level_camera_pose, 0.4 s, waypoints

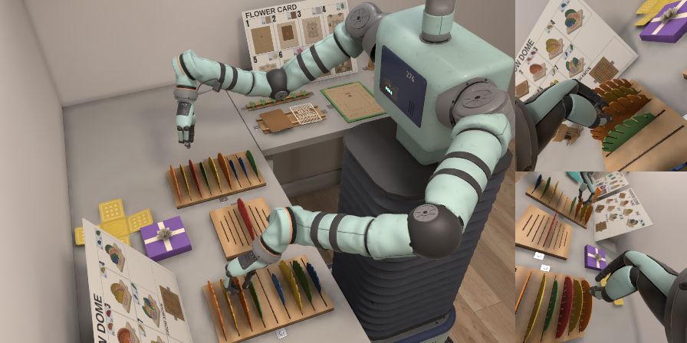R -215 800 1034, 0 100 0, -23 0 -97, 5, tips 12 26 104, 13 52 105, 5 37 62. L -70 891 625, -6 100 -2, 94 7 34, 8, tips 12 -29 105, 17 -50 106, 3 -50 106. Base. Camera 972, -2 66 75, 100 4 0
R446700509500600500477500403005t500500500i500500500m500500500 L482723406494600498594507534008t500500500i500500500m500500500 B500500500

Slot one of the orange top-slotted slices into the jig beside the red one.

R446700508500600500477500403006i499500500 L482721406494600498594507534000t501492499i500507500m500506500
